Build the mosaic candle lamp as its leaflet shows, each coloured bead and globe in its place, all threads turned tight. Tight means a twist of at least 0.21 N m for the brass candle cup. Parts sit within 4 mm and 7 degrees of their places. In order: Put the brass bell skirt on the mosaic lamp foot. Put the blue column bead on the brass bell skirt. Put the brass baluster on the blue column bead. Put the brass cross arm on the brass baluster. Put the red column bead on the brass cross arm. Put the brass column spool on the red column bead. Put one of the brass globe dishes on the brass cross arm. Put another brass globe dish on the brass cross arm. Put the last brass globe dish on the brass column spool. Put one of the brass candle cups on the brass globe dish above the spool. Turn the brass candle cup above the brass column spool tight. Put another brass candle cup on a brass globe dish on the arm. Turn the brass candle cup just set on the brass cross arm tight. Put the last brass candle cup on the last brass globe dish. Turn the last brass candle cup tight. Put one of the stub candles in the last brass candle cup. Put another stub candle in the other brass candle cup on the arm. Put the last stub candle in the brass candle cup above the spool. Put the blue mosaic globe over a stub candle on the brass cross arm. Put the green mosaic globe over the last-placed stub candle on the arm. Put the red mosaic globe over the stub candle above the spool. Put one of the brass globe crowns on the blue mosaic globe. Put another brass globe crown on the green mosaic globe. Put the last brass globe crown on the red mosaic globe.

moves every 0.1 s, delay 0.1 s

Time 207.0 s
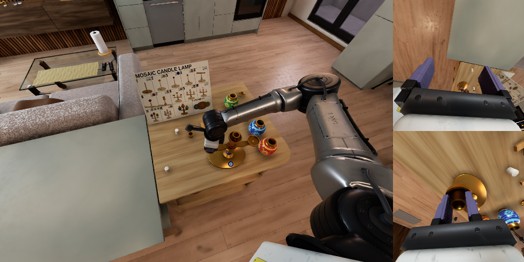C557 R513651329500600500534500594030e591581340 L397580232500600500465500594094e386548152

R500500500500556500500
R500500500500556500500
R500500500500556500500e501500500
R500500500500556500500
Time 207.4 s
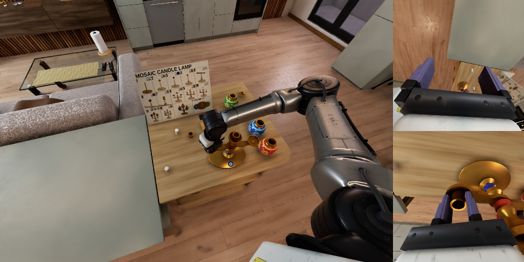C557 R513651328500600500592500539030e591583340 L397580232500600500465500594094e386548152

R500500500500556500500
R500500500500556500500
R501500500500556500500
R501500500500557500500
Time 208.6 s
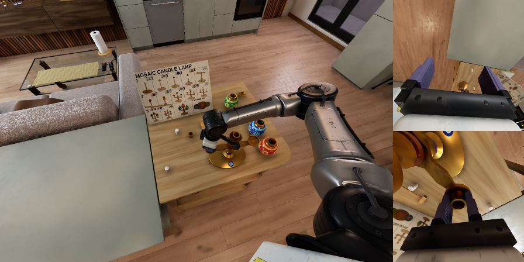C557 R513651329500600500450500413030e593589338 L397580232500600500465500594094e386548152

R501500500500556500500e501502499
R501500500500557500500
R501500500500556500500
R501500500500556500500
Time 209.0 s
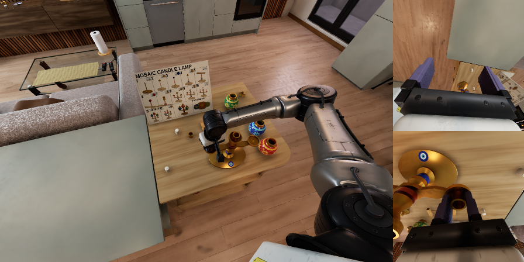C557 R513651329500600500402500479030e594591337 L397580232500600500465500594094e386548152

R501500500500556500500e501503499
R500500500500556500500
R500500500500556500500
R500500500500556500500
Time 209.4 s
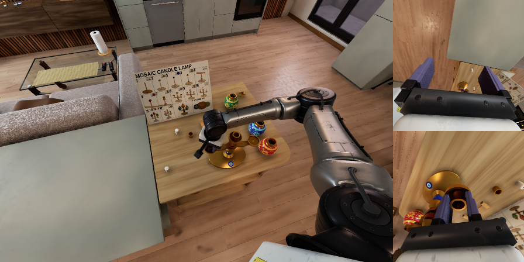C557 R514651329500600500418500558030e594593337 L397580232500600500465500594094e386548152

R500500500500544500500
R500500500500522500500
hold
hold
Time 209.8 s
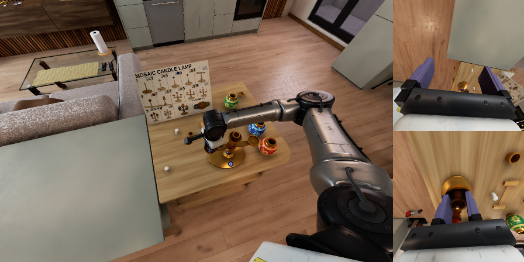C557 R513651329500600500457500590030e594594336 L397580232500600500465500594094e386548152

R500500500500499500510
R500500500500499500508
hold
hold
R500500500500497500500e500497501
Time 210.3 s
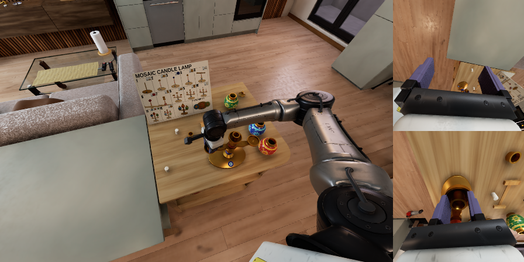C557 R513651329500600500456500590040e594594336 L397580232500600500465500594094e386548152

R500500500500478500500e500494502
R500500500500457500500
R500500500500447500500
R500500500500445500500
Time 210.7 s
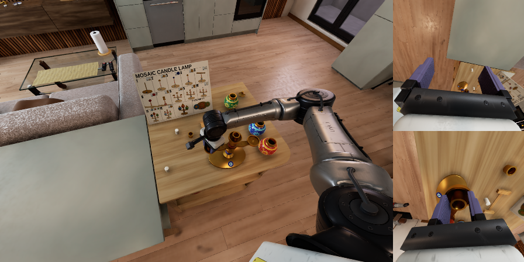C557 R514651329500600500423500564038e594592337 L397580232500600500465500594094e386548152

R500500500500445500500
R500500500500445500500
R500500500500445500500e499494502
R500500500500445500500
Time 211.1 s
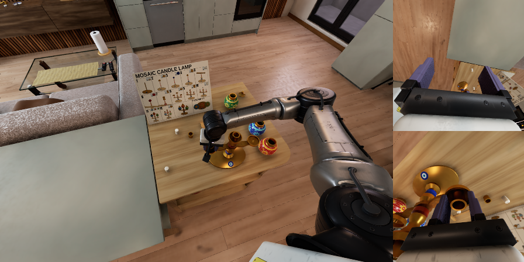C557 R513651328500600500401500488038e593591338 L397580232500600500465500594094e386548152

R500499501500445500500
R500500500500445500500
R500500500500445500500e499494502
R500500500500445500500
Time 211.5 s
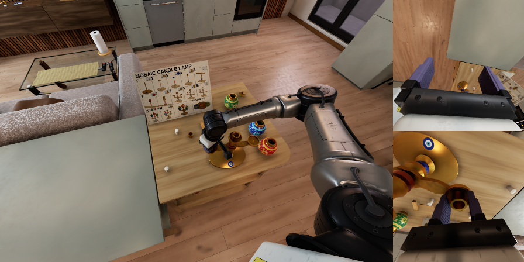C557 R513651329500600500441500419038e593588338 L397580232500600500465500594094e386548152

R500499500500446500500
R500500500500445500500
R500500500500445500500
R500500500500445500500e498493502
